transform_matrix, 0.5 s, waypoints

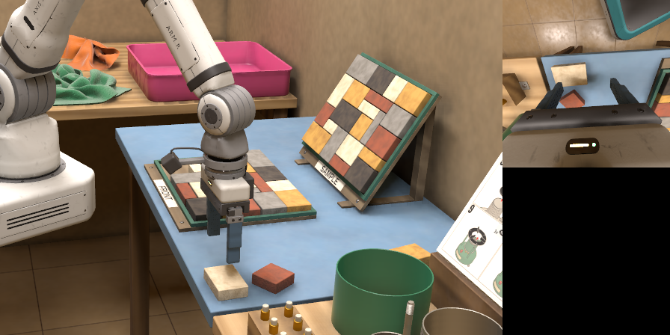R 161 -483 65, 1 -1 -100, 38 92 -1, 91. Camera -619 -1353 661, 64 67 -37, 73 -68 5
matrix: -0.923 0.384 0.008 0.161 0.384 0.923 -0.011 -0.483 -0.011 -0.007 -1.000 0.065; gripper: 0.091

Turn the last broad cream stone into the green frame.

matrix: -0.927 0.376 0.004 0.141 0.376 0.927 -0.003 -0.514 -0.004 -0.001 -1.000 0.053
